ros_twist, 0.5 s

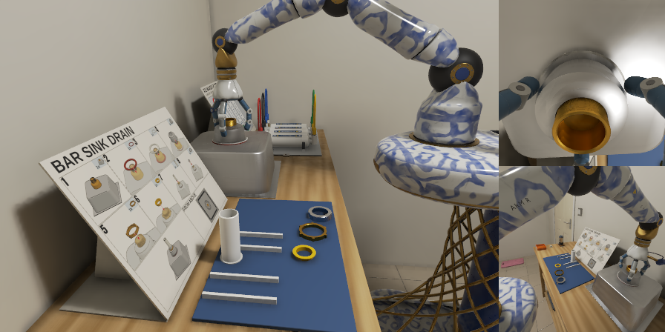R 650 -82 966, 1 1 -100, -82 57 0, 95, tips 0 -56 146, 49 28 146, -47 27 146. Base. Camera 433 873 1202, 15 -92 -35, -99 -15 -4

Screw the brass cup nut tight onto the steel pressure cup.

twist: {linear: {x: -0.002, y: 0.000, z: 0.033}, angular: {x: 0.00, y: 0.00, z: 0.00}}
gripper: {position: 0.101}
thumb: {thumb_x: 0.000, thumb_y: -0.002, thumb_z: 0.000}
index: {index_x: 0.000, index_y: 0.000, index_z: 0.000}
middle: {middle_x: -0.003, middle_y: 0.001, middle_z: 0.000}
cmd_vel: {linear: {x: 0.000, y: 0.000}, angular: {z: 0.000}}
